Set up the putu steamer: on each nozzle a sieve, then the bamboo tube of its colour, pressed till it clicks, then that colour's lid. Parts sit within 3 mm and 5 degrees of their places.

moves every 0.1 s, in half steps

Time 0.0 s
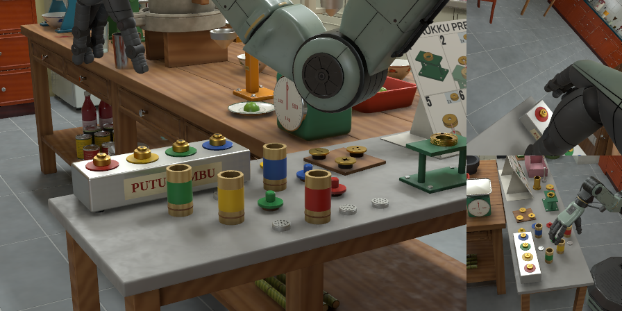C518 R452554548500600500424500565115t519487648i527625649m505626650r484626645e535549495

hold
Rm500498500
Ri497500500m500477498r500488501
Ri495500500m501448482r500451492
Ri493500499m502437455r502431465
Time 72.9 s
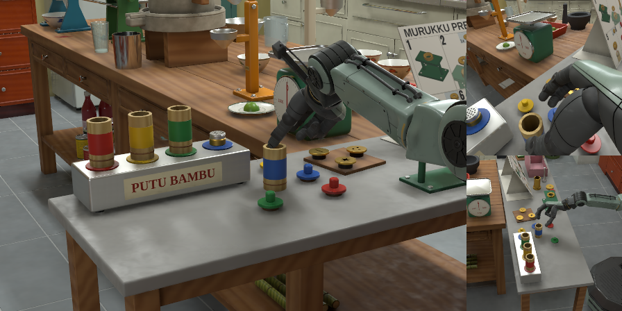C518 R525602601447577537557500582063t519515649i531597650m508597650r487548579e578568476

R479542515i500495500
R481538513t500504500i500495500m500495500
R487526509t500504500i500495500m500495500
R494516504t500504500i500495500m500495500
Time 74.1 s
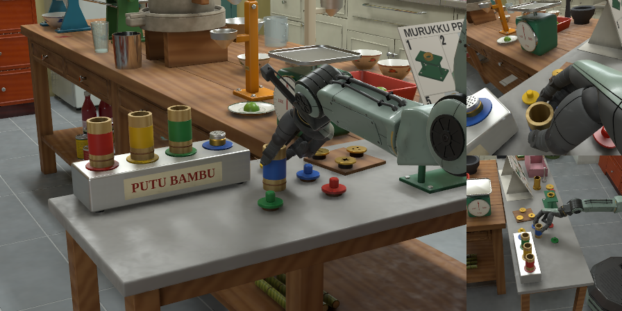C518 R520611604447577537557500582040t519525649i531583650m508584650r487548579e576567480

R498486500t505544484i497477493m499480492
R500478500r500500496
R500470500t505543484i497476492m499479492r500500497
R498456498r500500497
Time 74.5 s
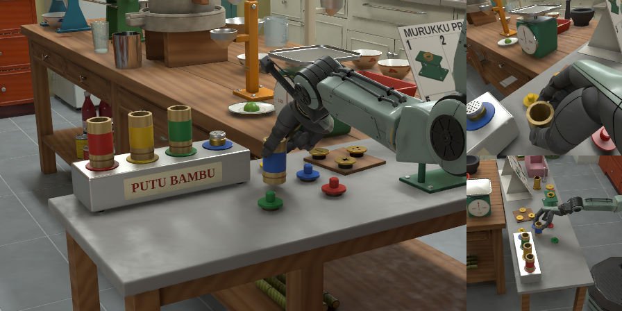C518 R520608604447577537557500582036t519528648i531583650m508583649r487549574e576567480

R492442497500498500500r500501497
R480428501500496500500
R465420508498494498500m500480492r500501497
R449426521498494498500
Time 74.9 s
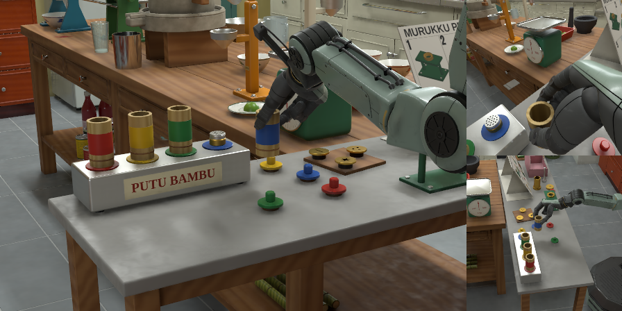C518 R516592604447577535555500583036t519528649i531583650m507582649r487550571e574566483

R436440536498492498500r500501497
R429458545498492498500
R427472549498494498500
R435488544498494498500
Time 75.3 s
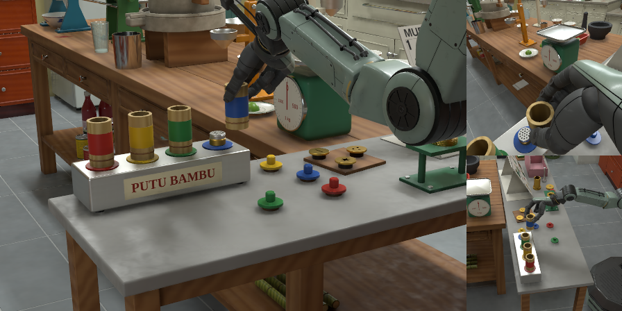C518 R500582613447579531551500586036t519528649i531582650m508582649r487551568e563560496

R450500535
R469512520500496500500
R488516507
R498510502
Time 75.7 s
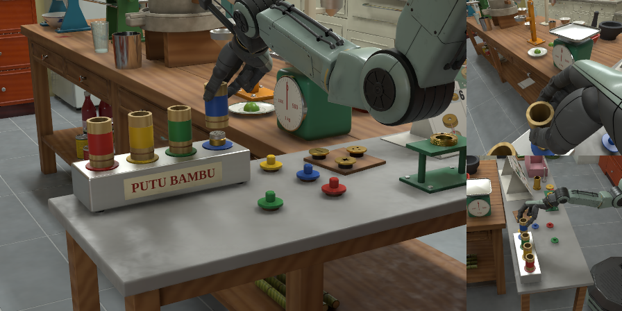C518 R492583618446579529548500588036t519528649i531582650m508582649r487551568e559556502

hold
hold
R502506500
R502512502502500502500
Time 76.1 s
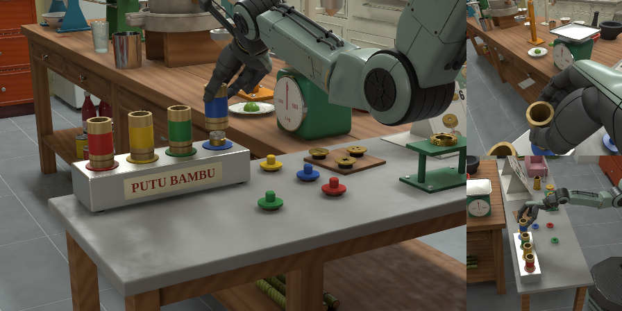C518 R492584618446579529548500588036t519528649i531582650m508582649r487551568e559557502

R502514502
R502512500
R500512498
R500516498
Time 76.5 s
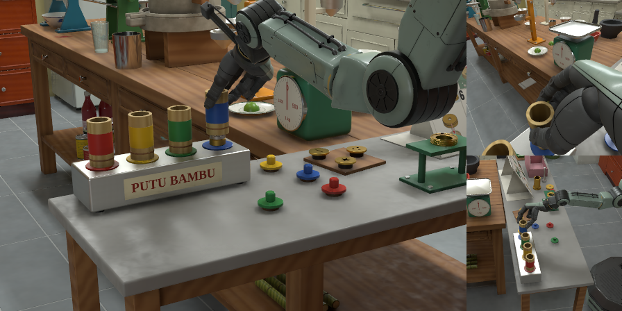C518 R493587618445578530548500588036t519528649i531582650m508582649r487551568e559557501

R500518500
R500518500
hold
hold
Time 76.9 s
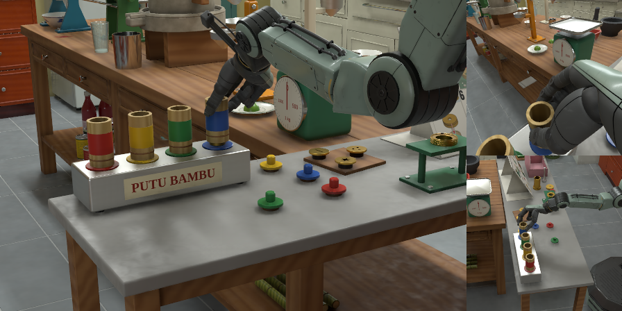C518 R493591618446578530548500588036t519528649i531582650m508582649r487551568e559557501

R500500500
hold
hold
R500506500
R500516500
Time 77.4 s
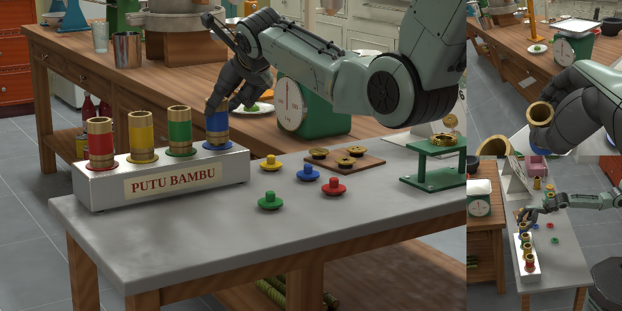C518 R493591618446578530548500588036t519528649i531582650m508582649r487551568e559557501

R500520500
R500518500
R500524498
R500528500
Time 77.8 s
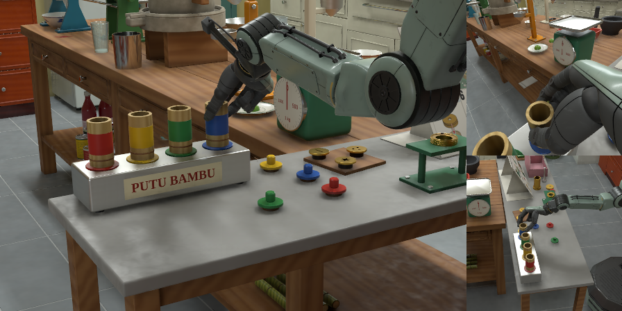C518 R493593618445578531548500588036t520528649i531582650m508582649r487551568e560557501

R500532500
R500534500
hold
hold
